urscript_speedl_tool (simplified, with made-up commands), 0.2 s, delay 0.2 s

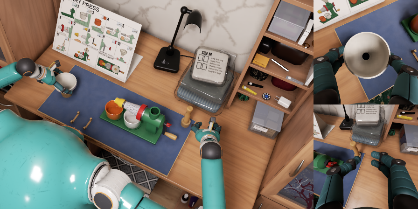R 294 1226 700, 9 61 79, 99 0 -12, 24, tips 0 -21 146, 12 20 146, -12 20 147. L -305 1347 959, 47 83 31, 54 0 -84, 93, tips 0 59 146, 12 -52 147, -12 -50 147. Base. Camera 1442, 7 84 54, 100 -8 0

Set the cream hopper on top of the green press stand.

right: speedl(in_tool([0.000, 0.000, 0.000, 0.00, 0.00, 0.00]), a=5)
right: rq_move(207)
right: set_thumb([0.000, 0.000, 0.000])
right: set_index([0.000, 0.000, 0.000])
right: set_middle([0.000, 0.000, 0.000])
left: speedl(in_tool([0.209, 0.156, -0.052, -0.18, -0.01, 0.21]), a=5)
left: rq_move(97)
left: set_thumb([0.000, 0.000, 0.000])
left: set_index([0.000, 0.000, 0.000])
left: set_middle([0.000, 0.000, 0.000])
set_base([0.000, 0.000, 0.00])
